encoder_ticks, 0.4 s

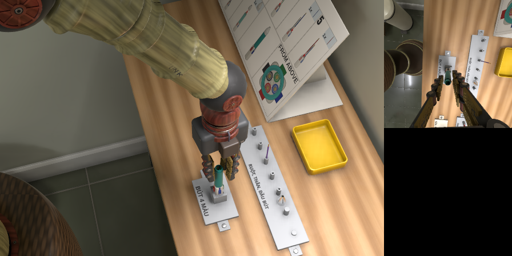R joints -27 8 45 96 0 31 92, 463 220 130, 0 -1 -100, 91 42 -1, 25. Torso joints 265. Base. Camera 453 -320 1127, -4 54 -84, 100 2 -3
1741,2133,2560,3142,2044,2406,3098,25,265,0,0,2048

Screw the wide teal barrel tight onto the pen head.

1741,2136,2557,3143,2049,2406,2510,25,265,0,0,2048
